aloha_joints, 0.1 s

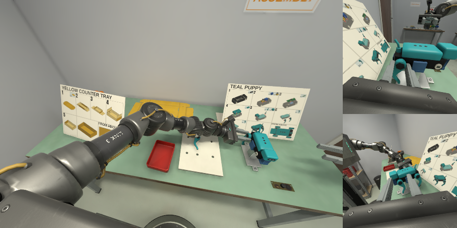R joints 67 78 -89 73 -10 83 -122, 484 -482 198, 19 98 -10, 98 -19 0, 38. L joints 75 -10 -122 55 20 14 -99, 583 -271 100, 12 -97 -21, -98 -9 -17, 29. Torso joints 703. Base. Camera 131 19 604, 71 17 -68, 23 -97 0
[1.317, -0.167, -2.122, 0.952, 0.357, 0.244, -1.725, 0.26, 1.163, 1.367, -1.550, 1.269, -0.182, 1.454, -2.129, 0.34, 0.703, 0.000, 0.000, 0.000]

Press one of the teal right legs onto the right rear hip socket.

[1.315, -0.175, -2.120, 0.946, 0.355, 0.241, -1.724, 0.17, 1.159, 1.366, -1.548, 1.265, -0.181, 1.457, -2.130, 0.34, 0.703, 0.000, 0.000, 0.000]
